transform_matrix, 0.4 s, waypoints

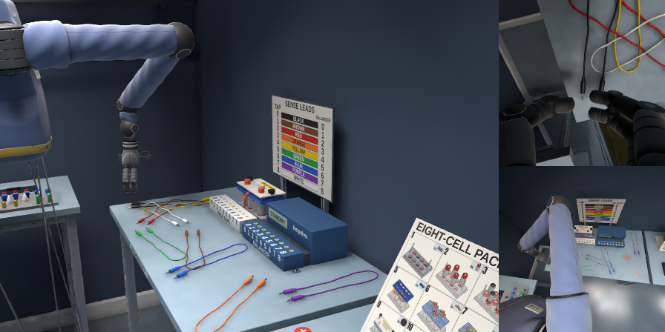R 477 228 60, -6 -6 -100, -30 -95 8, 22, tips 0 -23 158, 15 21 160, -15 22 160. Base. Camera 88 -1854 690, 39 89 -25, 91 -41 -2
matrix: 0.952 -0.300 -0.059 0.477 -0.304 -0.951 -0.060 0.228 -0.038 0.075 -0.996 0.060; gripper: 0.022; thumb: 0.000 -0.023 0.158; index: 0.015 0.021 0.160; middle: -0.015 0.022 0.160
base: 0.000 0.000 0.000

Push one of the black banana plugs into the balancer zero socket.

matrix: 0.956 -0.286 -0.064 0.491 -0.291 -0.953 -0.087 0.222 -0.036 0.102 -0.994 0.039
